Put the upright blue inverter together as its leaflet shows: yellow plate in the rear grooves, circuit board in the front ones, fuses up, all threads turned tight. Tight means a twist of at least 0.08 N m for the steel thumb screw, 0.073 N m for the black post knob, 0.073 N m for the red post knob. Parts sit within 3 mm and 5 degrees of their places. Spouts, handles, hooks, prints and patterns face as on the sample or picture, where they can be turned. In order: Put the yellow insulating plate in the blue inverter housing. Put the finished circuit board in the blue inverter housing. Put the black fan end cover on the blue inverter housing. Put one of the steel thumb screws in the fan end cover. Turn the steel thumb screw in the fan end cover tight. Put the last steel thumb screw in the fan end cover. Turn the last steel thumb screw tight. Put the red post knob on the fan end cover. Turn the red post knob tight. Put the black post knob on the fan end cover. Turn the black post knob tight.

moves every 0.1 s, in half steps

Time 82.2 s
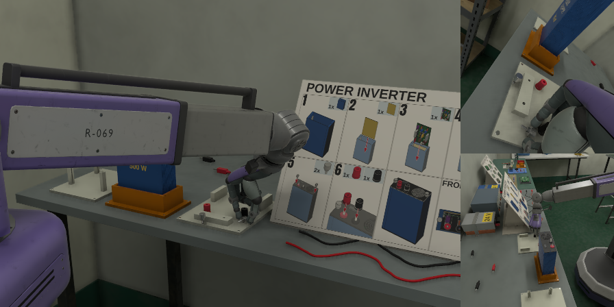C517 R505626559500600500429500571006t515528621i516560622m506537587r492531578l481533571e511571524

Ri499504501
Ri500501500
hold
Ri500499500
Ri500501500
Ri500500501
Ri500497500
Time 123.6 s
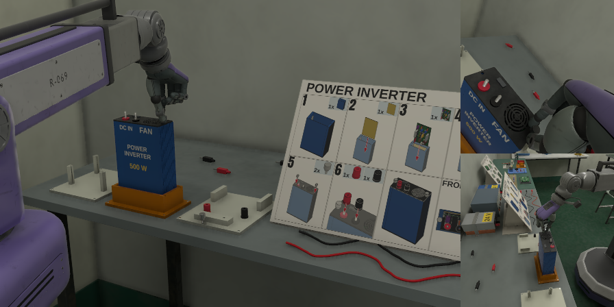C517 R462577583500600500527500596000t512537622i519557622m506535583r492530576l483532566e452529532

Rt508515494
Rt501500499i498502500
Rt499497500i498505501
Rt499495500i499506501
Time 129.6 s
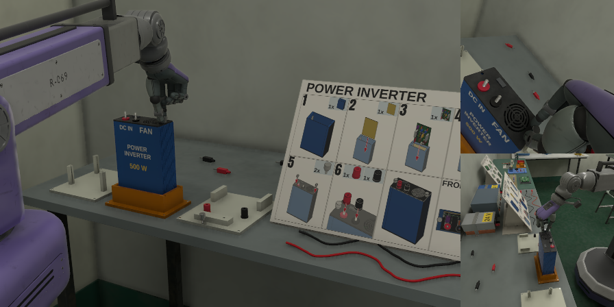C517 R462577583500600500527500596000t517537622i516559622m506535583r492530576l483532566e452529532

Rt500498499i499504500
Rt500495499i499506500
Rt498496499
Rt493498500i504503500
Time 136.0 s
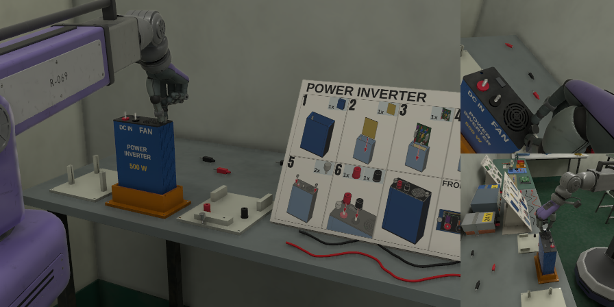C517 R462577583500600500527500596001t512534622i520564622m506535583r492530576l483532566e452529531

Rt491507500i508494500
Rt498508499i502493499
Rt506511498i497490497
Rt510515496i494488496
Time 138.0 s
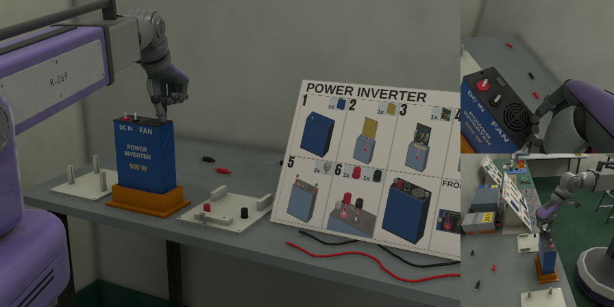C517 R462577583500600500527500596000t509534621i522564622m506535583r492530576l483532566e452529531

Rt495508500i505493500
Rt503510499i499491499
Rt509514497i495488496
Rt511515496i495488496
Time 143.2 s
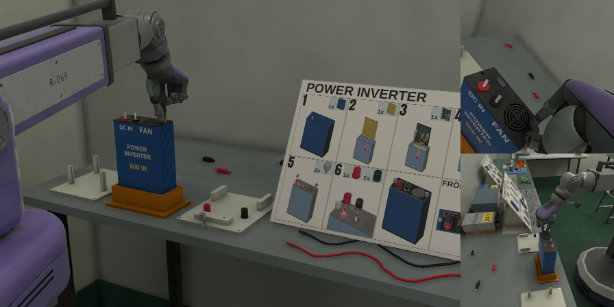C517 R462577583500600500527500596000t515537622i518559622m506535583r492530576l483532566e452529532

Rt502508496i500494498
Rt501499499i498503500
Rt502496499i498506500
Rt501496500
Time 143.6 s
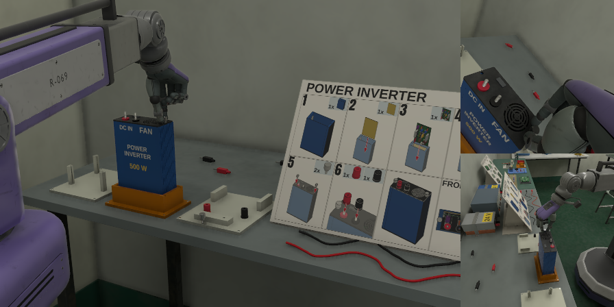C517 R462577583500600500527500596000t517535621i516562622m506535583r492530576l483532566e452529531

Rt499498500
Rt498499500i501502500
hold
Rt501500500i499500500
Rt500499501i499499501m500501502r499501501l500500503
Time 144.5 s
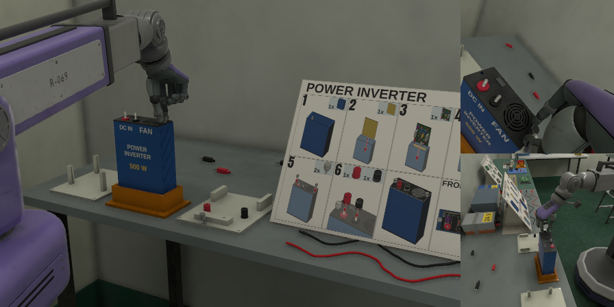C517 R462577583500600500527500596002t515533622i515564623m506536586r491532578l482533570e452529531

Rt500505500i501497500
Rt500505500i501497500l500500501
Rt499500500i500499500
Rt500499500i500498500
Ri500495499
hold
Rt500504499i500498500
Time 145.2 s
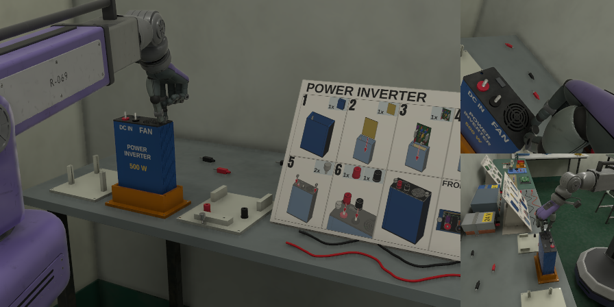C517 R462577583500600500527500596000t515535622i516560622m506536586r491532579l482532570e452529532

Rt501509497i501494499m501499498r500499497l501500498
Rt501512495i502490497m501498496r500499496l501499496
Rt501511496i502489497m500498496r500499496l502499496
Rt501511496i502488497m500498496r500499496l501499496
Rm500498496r500499496l501499496
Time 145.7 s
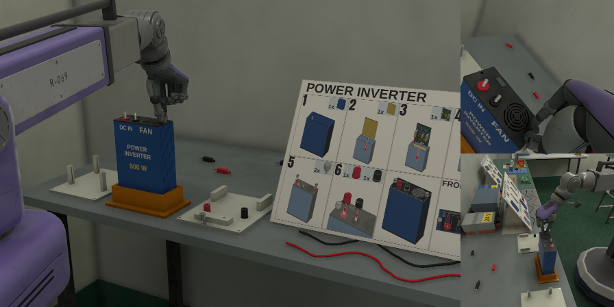C517 R462577583500600500527500596000t516537622i517559622m506534581r491531574l483531565e452529531

Rm500499496r500499496l501499496
Rt501512496i501489497m500499496r500499496l501500496
Rm500499496r500499496l501500496
Rm500499496r500499496
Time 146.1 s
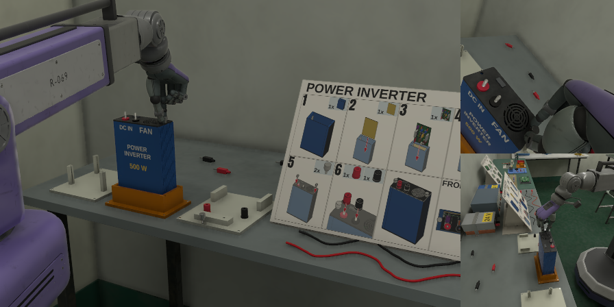C517 R462577583500600500527500596000t515536622i517558622m507532576r491529570l484531559e452529532

Rm500499496r500499496l500500498
Rm500500496r500500496l500500498
Rr500500496
hold
Rm500501498r500500496
Rt502513495i502487496m500500501r500500501
Rt501504498i501496499m500500503r500500503l500500502
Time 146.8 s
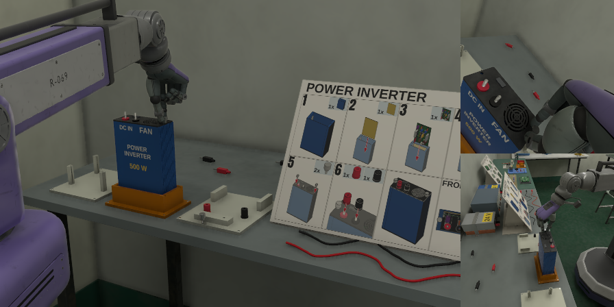C517 R462577583500600500527500596000t515536622i517559622m507532571r492529565l483531556e452529532

Rt500495500i500505501m500500505r500501504l500500503
Rt498496500i502504501m500501504r500501504l500500504
Rt494498500i506501500m500501504r500501503
Rt490502500i508497500m500501503r500500503l500500503
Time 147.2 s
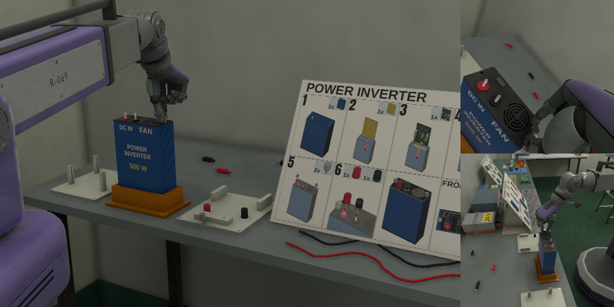C517 R462577583500600500527500596000t513533622i519562623m507533577r492530571l483531560e452529531

Rt490505500i509495499m500501503r500500503
Rt495506500i505495499l500501502
Rt502509499i499492498m500501502r500501502
Rt508512498i494489497l500500502
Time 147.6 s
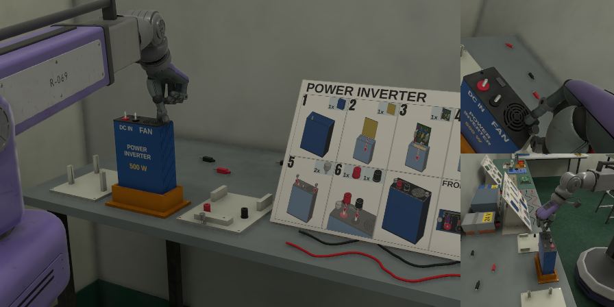C517 R462577583500600500527500596000t505537622i527555621m506535579r492530574l483531563e452529531

Rt510514497i494488496m500500502l500500501
Rt511510498i497494498l500500501
Rr500500501
Rt511511497i498494498
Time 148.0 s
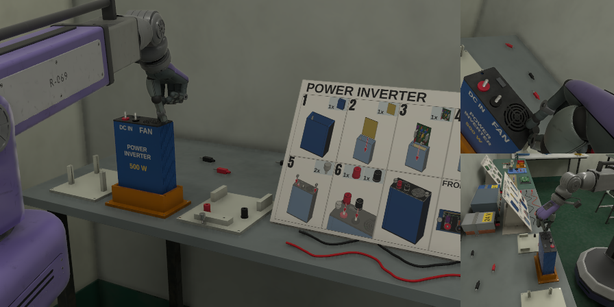C517 R462577583500600500527500596000t510537623i523552620m507535580r492530575l483531564e452529532

Rt509512495i497493497
hold
Rt510513494i497491497l500500501
Ri497491496m500500501
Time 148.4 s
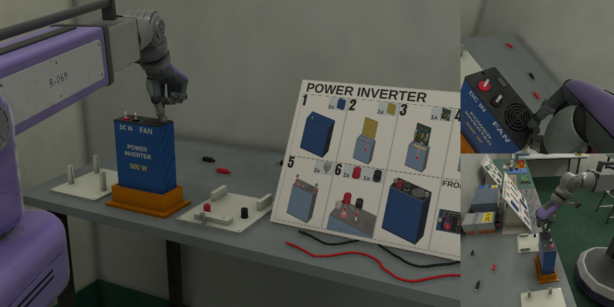C517 R462577583500600500527500596000t510537622i521555621m507535581r492530575l483531564e451529532

hold
Rt511515494
Rt508500500i498505501
Rt508497500i498508502
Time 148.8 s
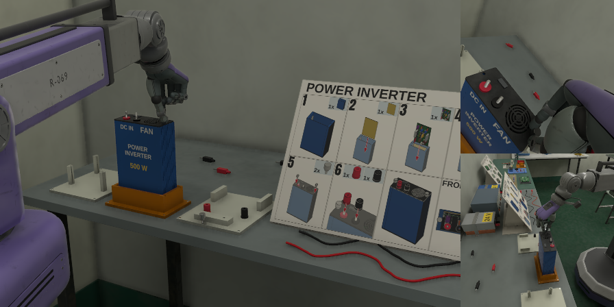C517 R462577584500600500526500596000t508535622i517555621m507535581r492530575l483531565e452529532

Rt507497500i499508502
Rt500498500i503503501
Rt493501499i508499500m500500501
Rt489505500i510495500
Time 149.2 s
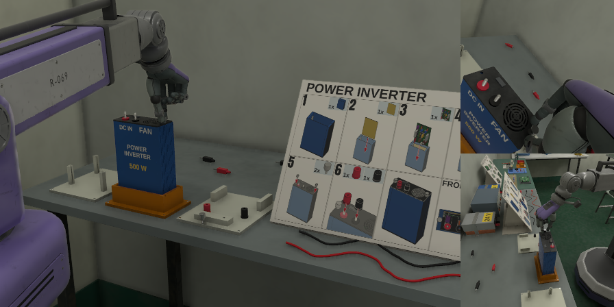C517 R462577583500600500527500596001t511532622i520562623m507535582r492530575l483531565e452529531

Rt492507500i507494499
Rt499508500i502493499
Rt507511498i497490497r499500501
Rt510514497i494488496
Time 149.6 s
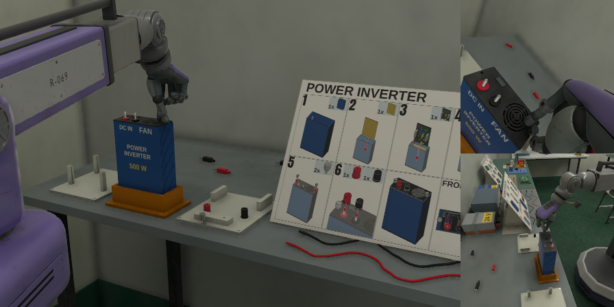C517 R462577583500600500527500596000t506537623i526553621m507536583r492530576l483531565e452529531

Rt511510497i496493497
Rt510510497i497494498
hold
Rt510512496i497493498
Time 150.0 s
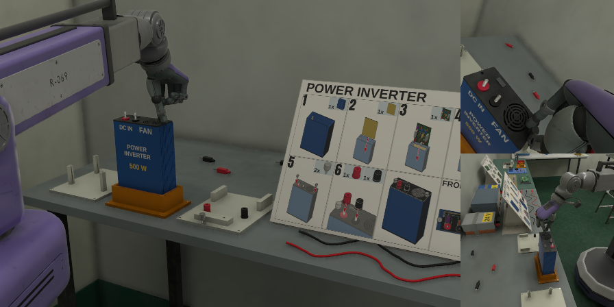C517 R462577583500600500527500596000t509537623i523553621m507536582r491530576l483531565e452529532

Rt510513495i497492497
Ri497491497
Rt509514494i497490496
hold
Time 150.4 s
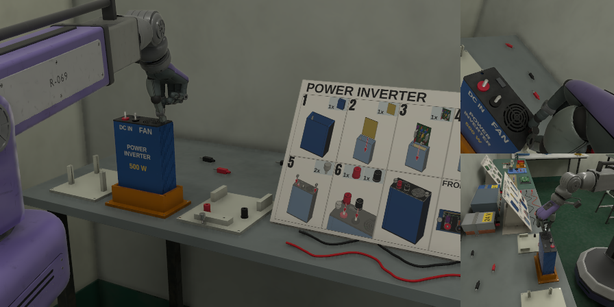C517 R462577584500600500527500596000t510536623i519556621m507535582r491530576l483531565e452529532

Rt510515494
Rt507514495i501489497
Rt507507497i500496499
Rt507498499i499504501
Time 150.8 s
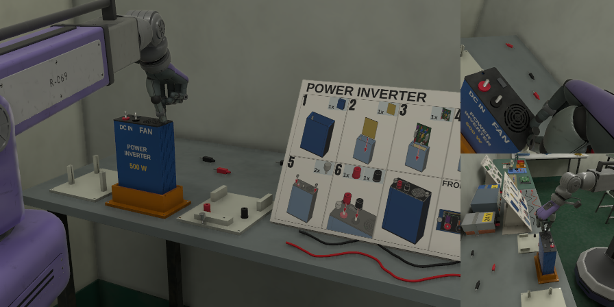C517 R462577583500600500526500596000t510535622i517557621m507535582r491530576l483531565e452529532

Rt506497499i498507501
Ri499505501
Rt500498500
Ri501501500
hold
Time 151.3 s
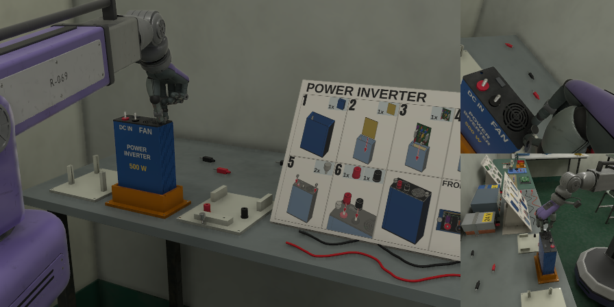C517 R462577583500600500527500596002t515532622i517563622m507535582r491530576l483531565e452529531

Ri499500500m500500501l500500501
Ri499500500m500501503r500501501l499501504
Rm500501504r500501502l499501506
Rt500499500i500502500l500501503
Rt500495500i500505500l500501502
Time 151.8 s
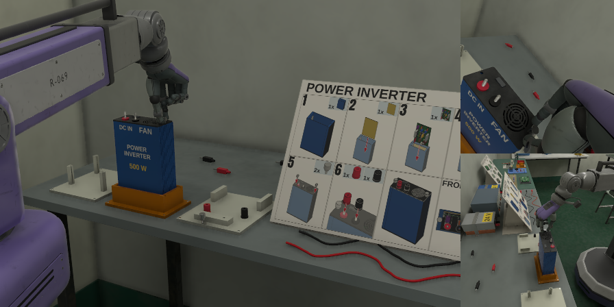C517 R462577583500600500527500596004t515531622i516564623m507536586r491531579l482532569e452529531

R500498496t500494500i500507500
Rt500495500l500500502
Rl500500501
R502498498
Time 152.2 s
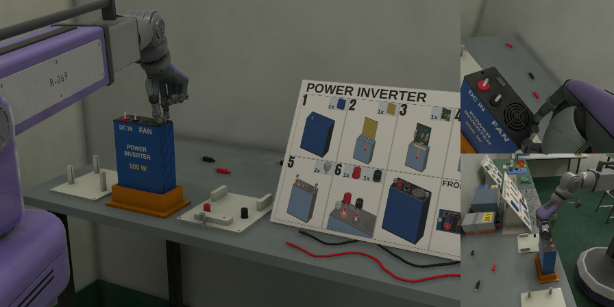C517 R462577583500600500527500596013t515525622i516570622m507536586r491531579l482532570e451529531

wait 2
Rt500503500i499502500
Rt500505500i499500500
hold
Rt500504500
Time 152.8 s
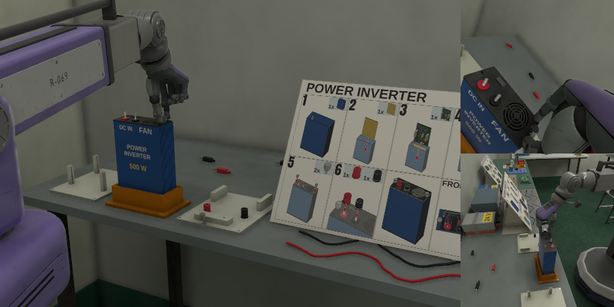C517 R462577583500600500527500596008t515530622i515571622m507536586r491531579l482532570e452529531

Rt500504500
hold
Rt499503500i500504500
Rt499503500
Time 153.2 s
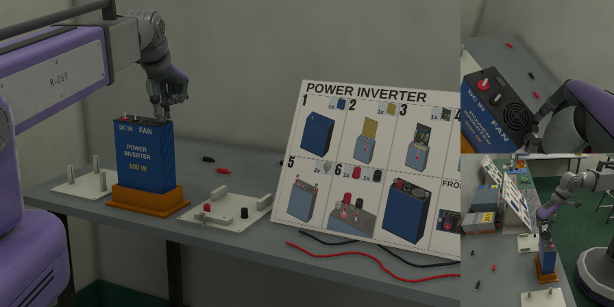C517 R462577583500600500527500596005t515534622i515572622m507536587r491531579l482532570e452529531

Rt500503500
Rt500503500i500503500
Rt500503500
Rt500500499i500500501
Rt501504498i501494500m500499498r501499497l500500499
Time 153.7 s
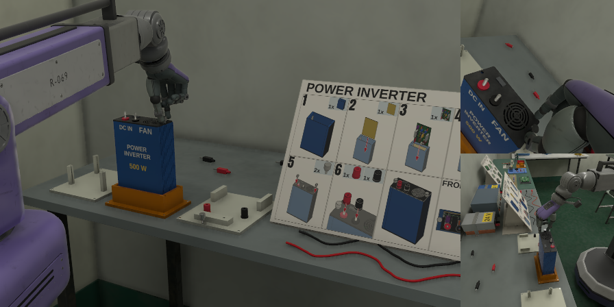C517 R462577583500600500527500596005t515536622i515575623m507536586r491531579l482532570e452529531

Rt501509496i501489499m500498496r501499496l501499496
Rt501510496i501490498m500498496r500499496l502499496
Rt501509497i501493499m500498496r500499496l502499496
Rm500498496r500499496l501499496
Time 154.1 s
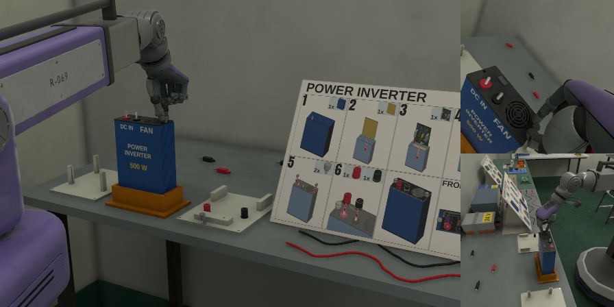C517 R462577583500600500527500596000t515541620i516565622m507534582r492530574l484531565e452529531

Rm500498496r500499496l501499496
Rt501507498i500496500m500499496r500499496l501499496
Rt501508497m500499496r500499496l501500497
Rt501509497i500495499m500499496r500499496l500500498
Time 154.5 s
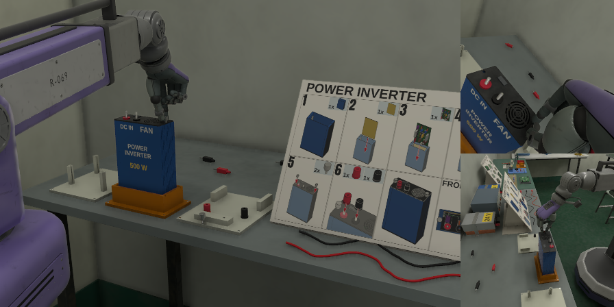C517 R462577583500600500527500596000t516541620i516565623m507533579r492529570l484530560e452529531

Rt501510497i501494498m500499496r500499496l500500498
Rm500499496r500499496l500501498
Rm500499496r500500496
Rm500499496l500501499
Ri500493499m500499496r500500497
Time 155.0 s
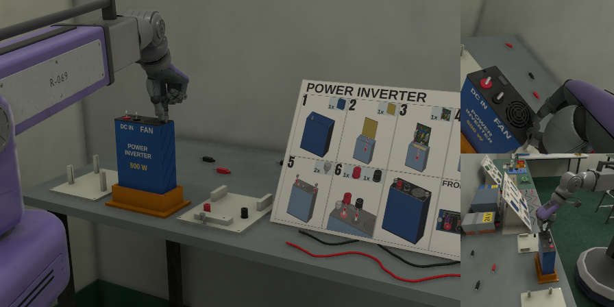C517 R462577583500600500527500596000t516542620i516565622m507533574r492528566l484531557e452529531

Rm500500496r500500497
Rt501508497
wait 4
Rt501507497m500500502r500500502l500500501
Rt500496500i500504500m500501503r500500503l500500503
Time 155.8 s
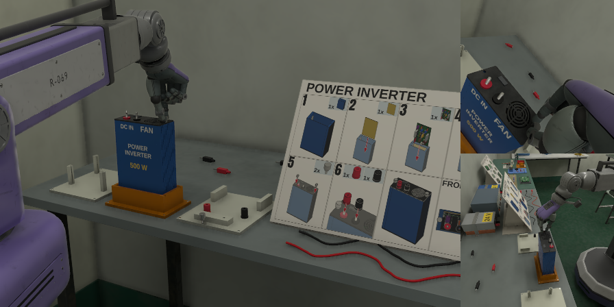C517 R462577583500600500527500596000t515542620i516565622m507533571r492528566l483531557e452529531

Rt499495500i501505500m500501504r500501504l500500504
Rt495497500i504504500m500501504r500501504
Rt491502500i508500500m500501504l500500503
Rt489506500i510496500r500500503
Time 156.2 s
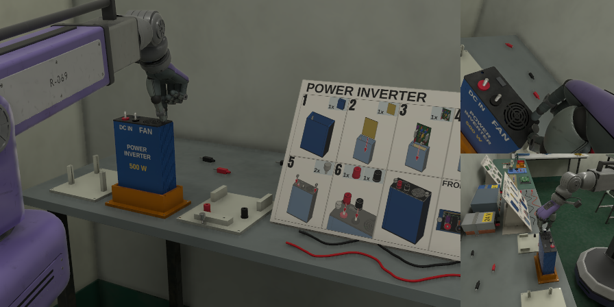C517 R462577583500600500527500596000t508538621i522569622m507534576r492529570l483531561e452529531

Rt493508499i507494500m500500502l500500502
Rt500509498i502492499m500500502r500500502
Rt506513497i496489498l500501502
Rt510516495i495488497m500499502r500501501
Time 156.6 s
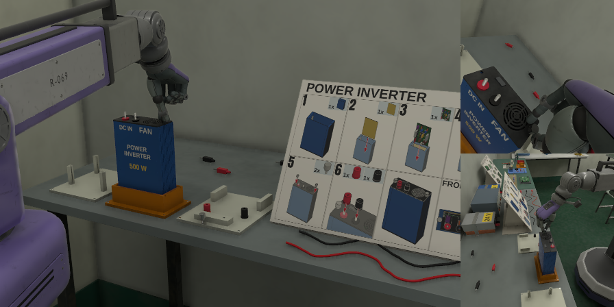C517 R462577583500600500527500596000t506541622i524558621m507536577r492529573l483532563e452529531

Rt511513497i496494499m500499503
Rt510513496r500500501
Ri498496499
Rt510514494i498494498
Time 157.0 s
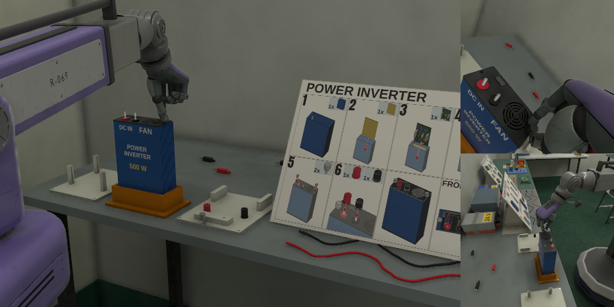C517 R463577583500600500527500596000t509540622i522559622m507536578r492529574l483532563e452529531

Rt510515493i497494497l500500501
Ri497493497
Rt510516493m499500503
Ri498491498r500501501
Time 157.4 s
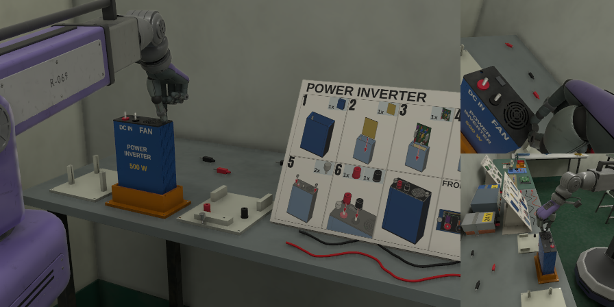C517 R463577583500600500527500596000t511540622i518562622m506535578r492529574l483532564e452529531

Ri499490498
Rt504502499i498504501
Rt503499498i499506500
Rt502498498i499507500
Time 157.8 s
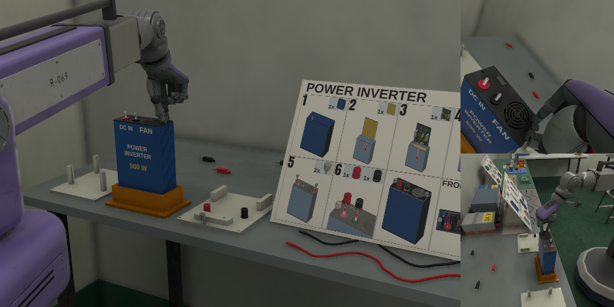C517 R462577583500600500527500596000t515538621i515566622m506535581r492530575l483532564e452529531

Rt499499499i502505500
Rt493502499i507501500
Rt489505500i510497500
Rt489507500i509495500
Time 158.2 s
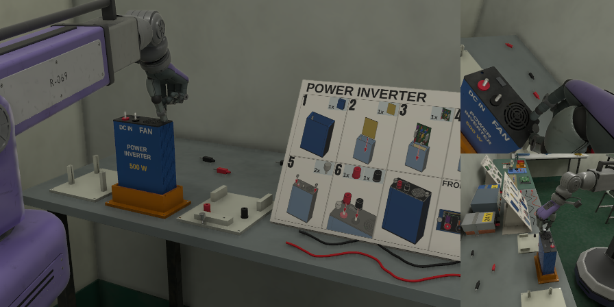C517 R462577583500600500527500596000t507538621i524567623m506535581r492530575l483532564e452529531

Rt496508499i504494499
Rt504512498i499491499
Rt509516496i495488498
Rt511514496i496491498
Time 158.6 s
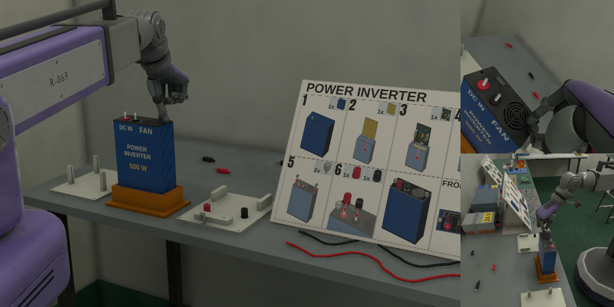C517 R462577583500600500527500596000t507541622i523558622m506537581r492530575l483532564e452529531

Ri497495499
hold
Rt509514494i498494498
Ri497493497
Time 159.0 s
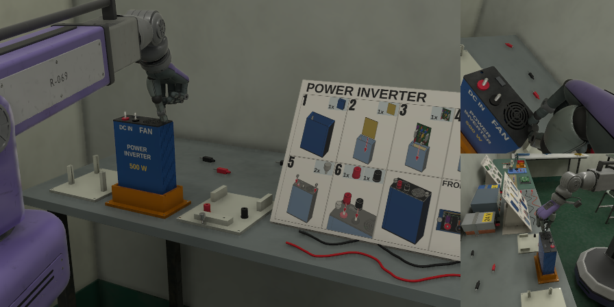C517 R462577583500600500527500596000t510540622i522560622m506537580r492530575l483532564e452529531

Rt509515493
Rt509516492i497491497
Ri498490497
hold
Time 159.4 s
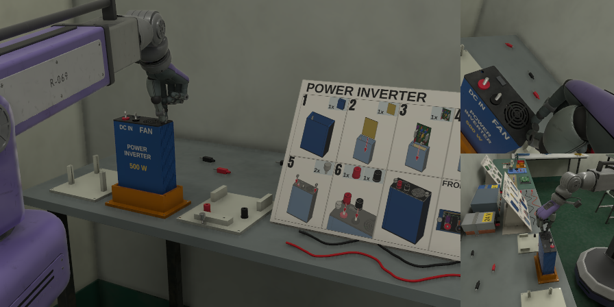C517 R462577583500600500527500596000t514540622i517562622m506535580r492530575l483532564e452529531

Rt502503499i498503501
Rt502500499i499505501
Rt502498499i499506500
Rt500498499i501505500
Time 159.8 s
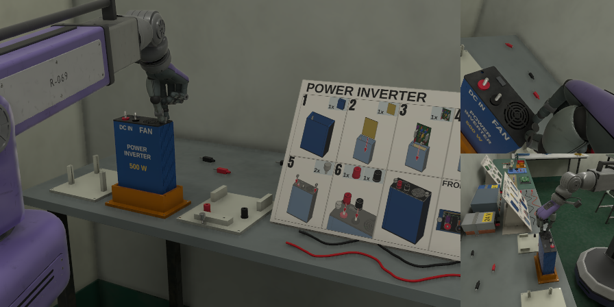C517 R462577583500600500527500596000t516537622i515568623m506535581r492530575l483532564e452529531

Rt495500499i505502500
Rt490504499i509498499
Rt489507499i510495499
Rt493508499i506494499
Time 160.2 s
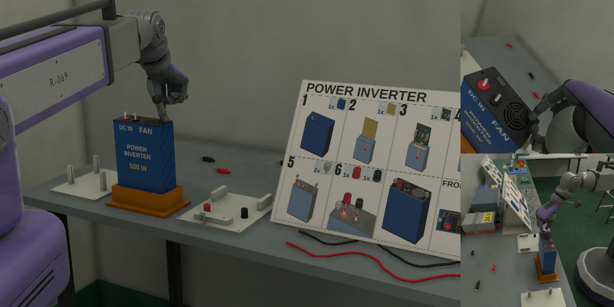C517 R462577583500600500527500596000t505539621i526566622m506536581r492530575l483532564e452529531

Rt501510498i501493499
Rt507514497i496489499
Rt510517496i495488498
Rt510513497i496494499
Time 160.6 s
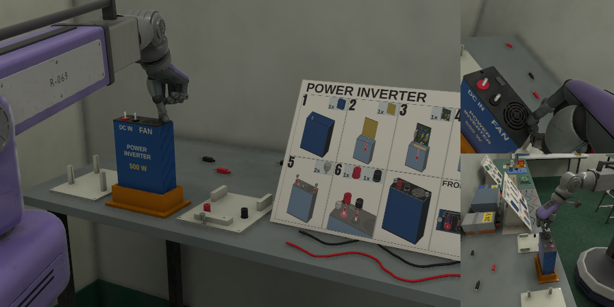C517 R462577583500600500527500596000t508541622i523558622m506537581r492530575l483532564e452529531

Rt509513496
Rt510514495i498495498
Rt509515494i497494498
Rt509515493i497493497
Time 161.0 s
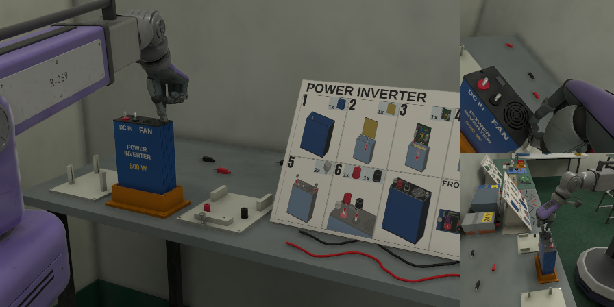C517 R462577583500600500527500596000t511540623i520561622m506537581r492530575l483532564e452529531

Rt509516492i497491497
hold
Ri499489497
Rt507516492
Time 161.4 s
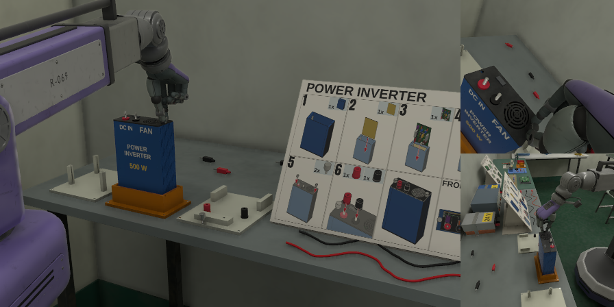C517 R462577583500600500527500596000t514540622i516563622m506536580r492530575l483532564e452529531

Rt502501498i499504500
Rt501498498i499507500
Rt501498499
Rt497499499i503504500
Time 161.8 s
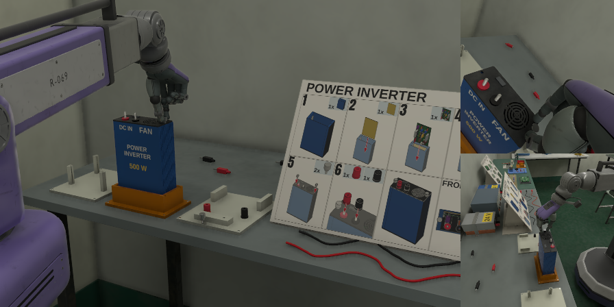C517 R462577583500600500527500596000t515537621i515569622m506535581r492530575l483532564e452529531

Rt492502499i508500500
Rt489505500i511496500
Rt490507500i509495500
Rt498509500i503493500
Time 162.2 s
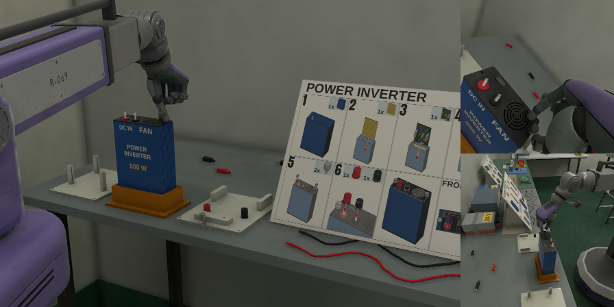C517 R462577583500600500527500596000t504539622i527565622m506536581r492530575l483532564e452529531

Rt505513498i497490499
Rt510517495i495487497
Rt511514496i496493498
Ri497496499
